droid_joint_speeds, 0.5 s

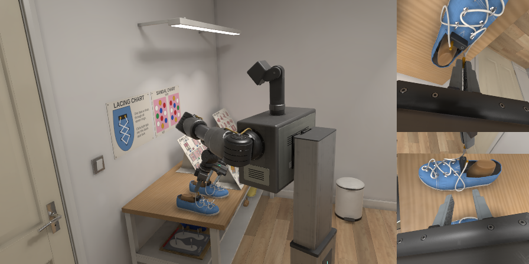R joints 68 38 -92 95 -35 8 25, 533 -88 132, 7 73 -68, 88 27 39, 36. L joints 98 -13 -128 90 -70 -7 -128, 524 44 139, 32 27 -91, -63 77 0, 5. Torso joints 847. Base. Camera -528 1070 852, 68 -69 -25, -73 -68 -7

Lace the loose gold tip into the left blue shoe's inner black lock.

[0.00, 0.00, 0.00, 0.00, 0.00, 0.00, 0.00, 0.67, -0.03, -0.02, -0.02, -0.05, 0.02, 0.00, -0.03, 1.00, 0.000, 0.000, 0.000, 0.000]
